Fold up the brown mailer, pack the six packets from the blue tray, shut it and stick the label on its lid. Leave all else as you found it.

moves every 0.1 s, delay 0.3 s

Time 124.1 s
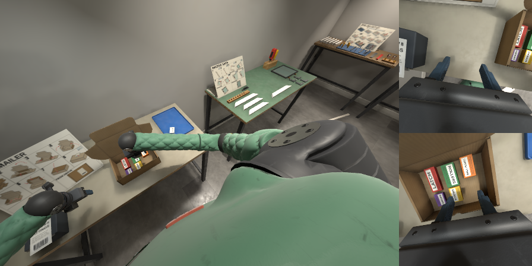C552 R412685350486596522584500554054e541659350 L357680287478593530581500559069e333610151

R542510549500507500500e536488509
R538512551500508500500e532488508
R535513554501510500500e525489507
R529514555500512500500
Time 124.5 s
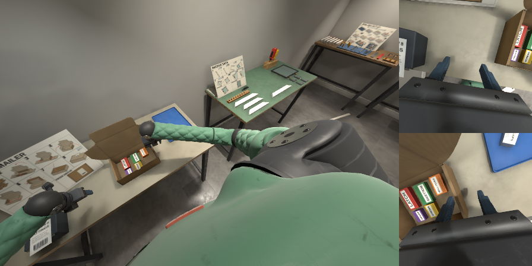C552 R430689370488597523589500546054e559655354 L356680286478593530581500559069e333610150

R523515557500514500500
R514513554501516500500
R507511549501515500500
R503509539500513500500
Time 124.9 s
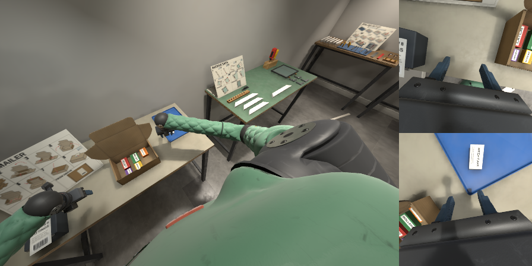C552 R444695394492597524595500531054e572650356 L356680286478593530581500559069e332610150

R501506527500510500500
R500502513
R501499504
hold
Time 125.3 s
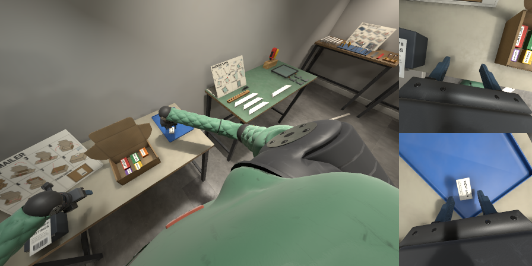C552 R447700413497597525599500510054e569650357 L356680286478593530581500559069e333610150

hold
R498510499
R496521499e489504498
R497525499
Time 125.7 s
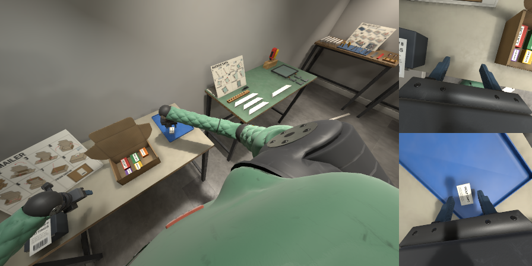C552 R447701416498597526600500508054e567650357 L356680286478593530581500559069e333610150

R500522500
R501514498
hold
hold
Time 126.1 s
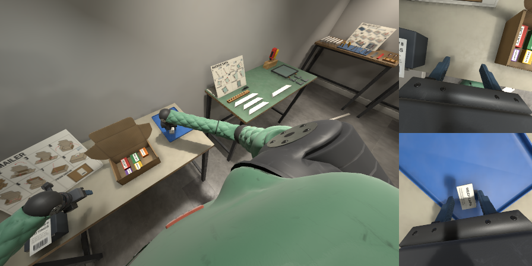C552 R446709416498597525600500508054e565652356 L356680286478593530581500559069e333610150

hold
R501499500501500500471
hold
hold
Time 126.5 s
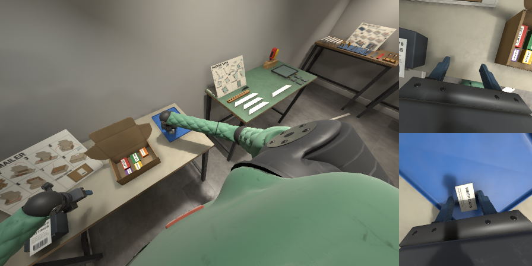C552 R446712415498597526600500508054e565653355 L356680286478593530581500559069e333610150

hold
hold
hold
R501483500 L502486509499507504500
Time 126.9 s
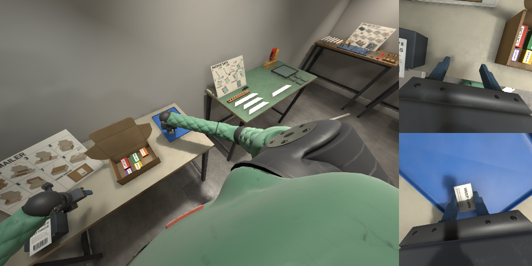C552 R446712415498596526600500508035e565653355 L356680286478593530581500559069e333610150

R502468495500499501500 L503472519498515508500
R503462477499495501500 L505458530497523512500
R502467455499491500500e511497501 L507450536496528515500
R499469444500489500500e508498500 L507446539496531517500
R494471439500487500500 L508446542495532517500
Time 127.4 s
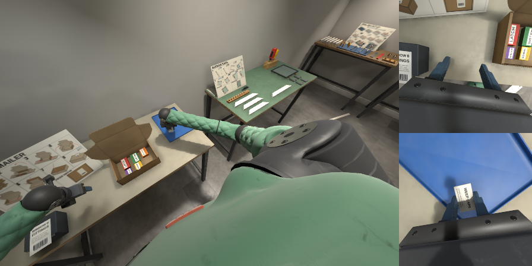C552 R446703413497596526599500510035e567652356 L357673292476592532589508545069e332610153

R485474439499486500500 L510452545494532516500
R478477441499486499500 L513457549492533515500
R470481444500486499500 L516465553490533514500e490491567
R464487447500486500500 L518472555489532512500
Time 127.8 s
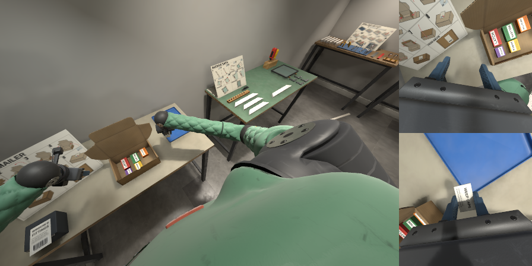C552 R443690389492596526596501527035e572651356 L360650309470587539595533500069e326608170

R460494449499487500500e457509496 L519478552489529511500
R459503450499488500500e456510493 L519482546489526510500
R465520459500490501500e464512489 L516487536491520508500
R474537471500493501500e477513485 L512490524494514506500
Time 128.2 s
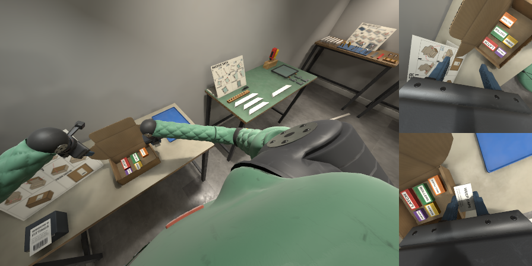C552 R429684365488596523588500547035e562654354 L367637332472587540574546451069e323605197

R485547485e488512485 L508493512497508503500
R495547499e496509488 L504497503
R498540504e498506492
R498529506
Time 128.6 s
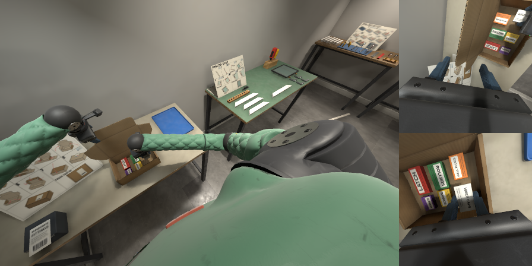C552 R414695349485597521582500558035e548659349 L373632346473589537552546428069e324600218

R499518504
R501510502
R502503500
hold
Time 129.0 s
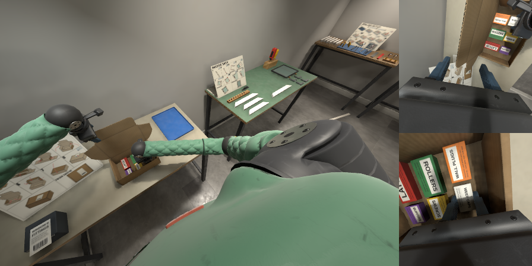C552 R413711352485597521582500558035e547662345 L373632347473589537552546427069e324600219

hold
L497513505
L493528511499500499500
L492532512498500498500
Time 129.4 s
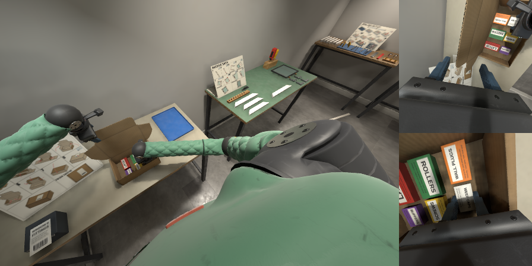C552 R412712352485596521582500558035e547663345 L373632347473589537552546428069e323600219

L494527511497500498500
L497514506
hold
L502499499
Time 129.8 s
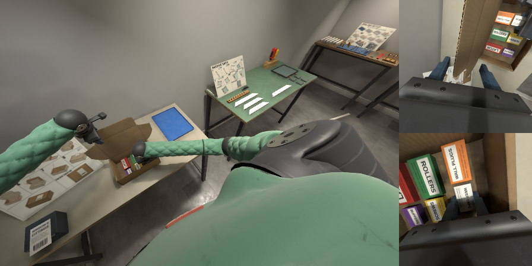C552 R412712352485597521582500558035e547663345 L369644351475590535553543427069e325604220

hold
L502499499500500500460
L502499499501500500460
L503499498501500501460
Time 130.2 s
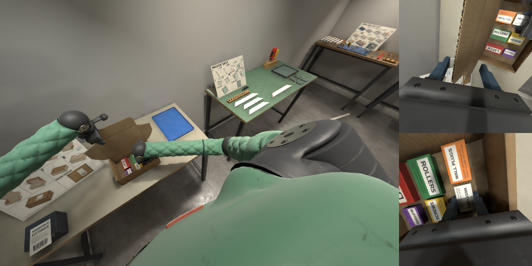C552 R412712352485596521582500558035e547663345 L369646352476591534553542426069e326605221

L505500496502500502500
L506501495504500503500
L505502495506500505500
L505502495509500507460
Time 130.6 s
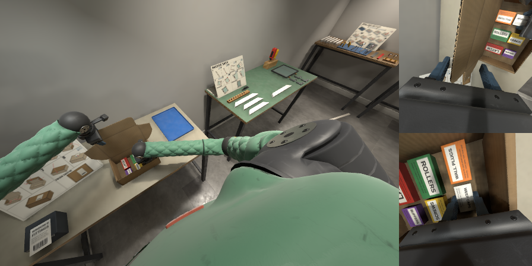C552 R412712352485597521582500558035e547663345 L369646351475590535552543427069e326605220

L504502496515500511466
L504503496522499516500e502512481
L503506496525499519500e503513481
L503503497526500520500e507519482
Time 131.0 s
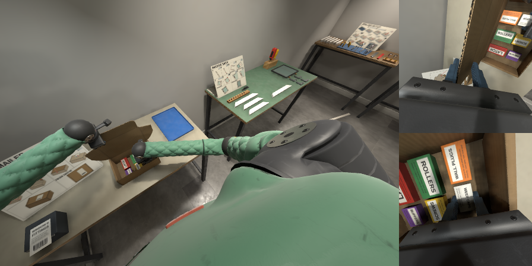C552 R412712352485597521582500558035e547663345 L371648349468583545548556433027e326607216

L503504498526500520500
L503504498527500520500
L502505499527500521500e513524492
L501505500528500521500e508513504
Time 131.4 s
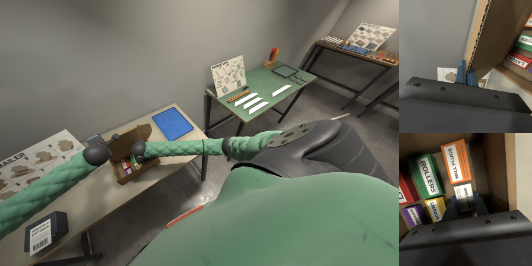C552 R412712352485597521582500558035e547663345 L372650348449550570530587460002e327614208

L501505500527500521500e509514510
L501505500525500519500e512518511
L501504500520500515500
L501500500506499505500
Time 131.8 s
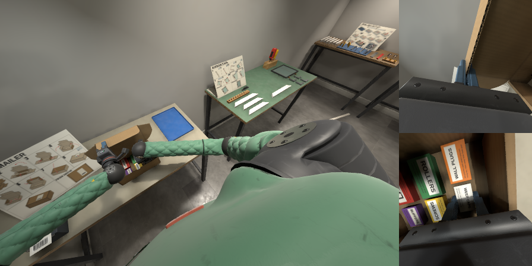C552 R412712352485597521582500558035e547663345 L372653348442501581501600499002e332623203

L501497500495499496500
L501495500483499487500e502505485
L501493499476499482500e508514477
L501492499474499480500e510517482
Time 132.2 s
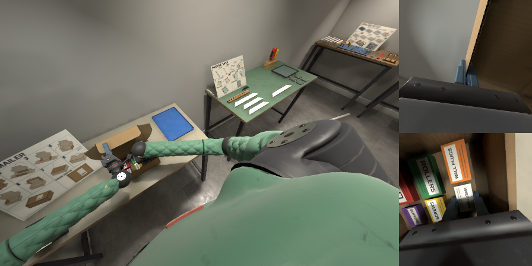C552 R412712352485597521582500558035e547663345 L372654347443477579486597519002e336629205

L500492501475500481500e511516494
L500492502476500482500e512516503
L500493502480500485500e507508511
L501495501486500489500
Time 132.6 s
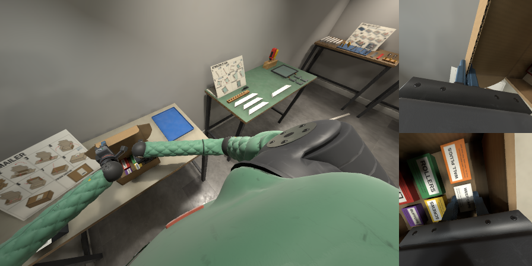C552 R412712352484596521582500558035e546663346 L372652348443523579513597482002e337632198

hold
hold
L501498499500500500500
hold
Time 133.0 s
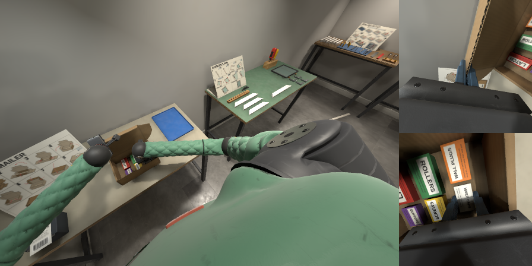C552 R412713352485597521582500558035e546663345 L371650348451554568532584456002e339635200

L501498500
R502501501500500500520 L501498500500500500540
R502499501 L501497500497500498540
R502496501 L501496500496500497540
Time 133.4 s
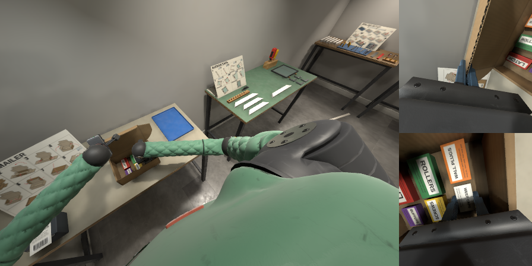C552 R412713352485597521582500558035e546663345 L372650348451554568532584456002e339635201

R502493501 L502495499496500497526
R503482499 L507491493497500498500
R504459495 L516480481498500499500
R507441496500497501500 L516476473498500495500
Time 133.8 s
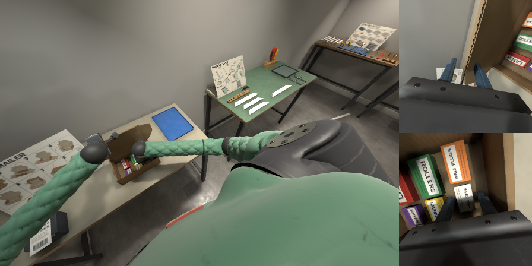C552 R412712352485597521582500558055e547663345 L372649348453558566534581453042e339634202

R512437502501491502500e506481524 L500486476497501486500
R516440512502483504500e519473532 L483498482495501478500
R520450526502473507500 L473506489493501473500
R523460534502466510500 L469510494493502471500
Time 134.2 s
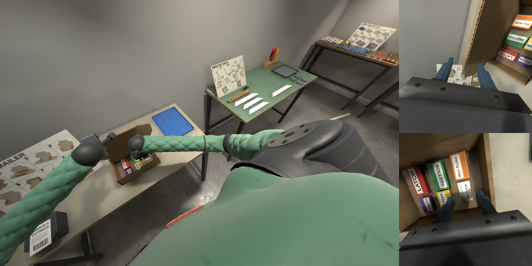C552 R414694351483596521579501561055e548660348 L376642340457564564540577450055e337631199

R525466536503464510500 L468510495493502472500
R524467537503463510500 L468508494493501472500
R521466538503463511500 L467507493494501471500
R512467539503463511500 L470510495494501472500
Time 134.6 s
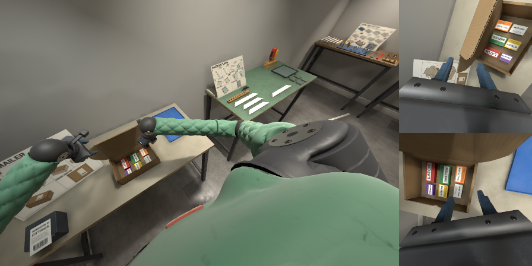C552 R423674362465593514547505588055e564646362 L364646336488581557564550442055e332624188

R496469543503464510500 L477518499495501474500
R482479540502468509500 L487525506496501479500
R472503524501479507500 L500530513498500490500
R471520509501488504500 L510529515499500497500
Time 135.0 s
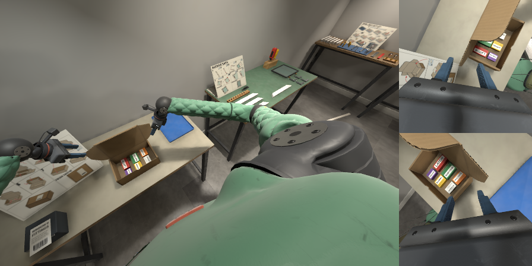C552 R429660378449586494493503600055e582628372 L349651334524584548577514437055e329619182

R479524499 L513522512
R488516495501499501500 L510513507
R496507495 L506505502
hold
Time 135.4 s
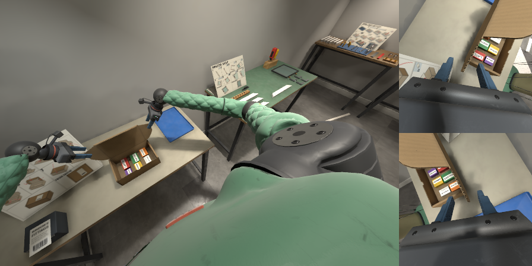C552 R418663387446582480465500594055e574626375 L350663339537581545577500437055e333625186

hold
hold
hold
hold
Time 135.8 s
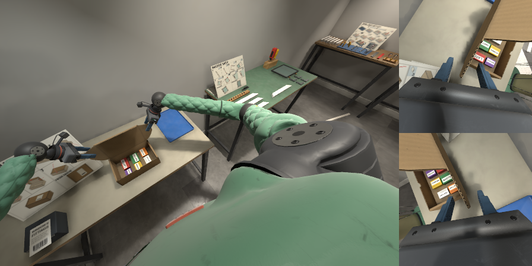C552 R416666386446582480465499593055e570628375 L352666340536582545577501437055e334627189

R500499500
L500498499
R501499499
hold
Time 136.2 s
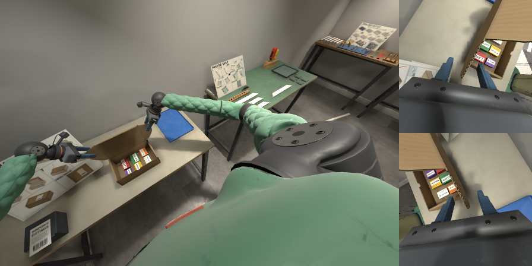C552 R416666386446582480465499594055e570629374 L352666341536582545577501437055e335627189

hold
R502499496502501501460 L504499497501499502460
R504499493503502502460 L506499494503498503460
R505498491502503502460 L507498493503497502460
R504498491501505501460 L508498493501495500465
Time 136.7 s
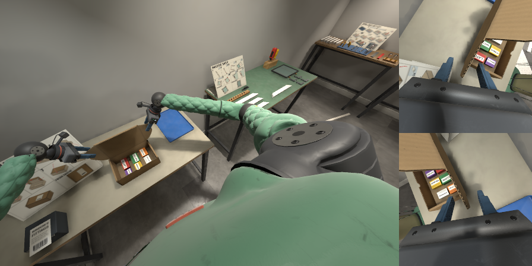C552 R415666387446582480465499594055e570629375 L351666341536582545577501437055e334627189

R503499491500509500471 L508499494500492499500
R503500491499513500500 L508500495500487500500
R503500492499521501500 L508500495501478500500
R502500490499529501500 L510500495501471499500
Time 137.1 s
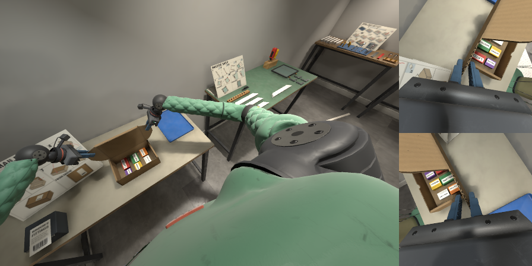C552 R417666383443581486469495595015e573630373 L354666338532581549580504441016e335627184

R501500487499535501500 L513500496500465498500
R499500487499538501500 L514500498500463498500
R497500487499538502500 L514501500502462499500
R495501487500538503500 L515501501503461500500
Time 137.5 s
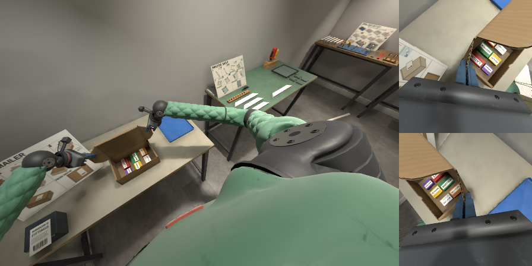C552 R417666379440580503500496600003e576635368 L357666336516580558595504468002e338631178

R494501488501537503500 L514501503503463500500
R494501489501535504500 L513501504504466499500
R497502490502524505500 L511502501505476501500
R501503490505514506500 L511504497507485503500
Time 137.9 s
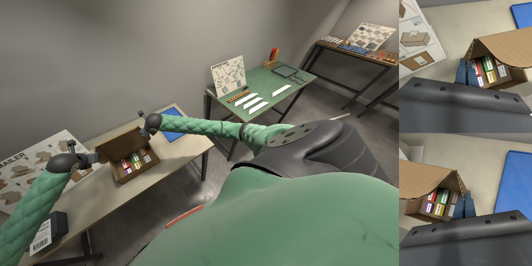C552 R416667374449579535554498584003e567651357 L362666336483578560597502525002e349646181

R507508487512507510500e513512482 L512509490513494508500
R513514482519503514500e531512478 L515514484519498514500
R515517480522500516500e538512474 L515518481522500516500
R514520482523500517500e535512470 L515521481523500517500
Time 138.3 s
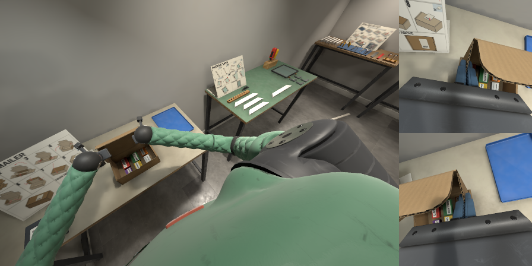C552 R415668370461573556582500557002e557663344 L367667336459573555580500560002e363659187

R512521486521500516500e527511471 L512522485521500516500
R510523488520500514500e520510474 L510523488520500515500
R507520491519500513500e511504487 L508521490518500514500e542517480
R506520492517499512500e506502492 L506521491516500513500e538514487
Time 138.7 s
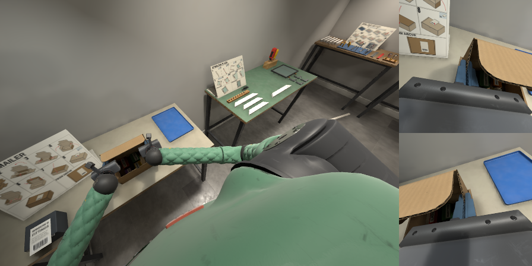C552 R419674363449542575583502555002e571668333 L372674330445542573579498561002e375665167

R505516494514499509500e502502494 L505517493512501511500
R503509496508499505500e500502496 L504510496506501506500
hold
R501499499
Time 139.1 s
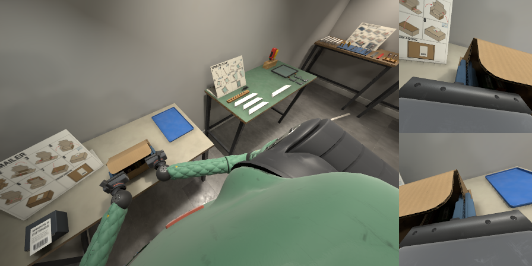C552 R422684359443508582582502557002e578670326 L374683325441507580580498560002e392672157

hold
L501499499500500500500
hold
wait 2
R501499499500500500540 L501500499500500500514
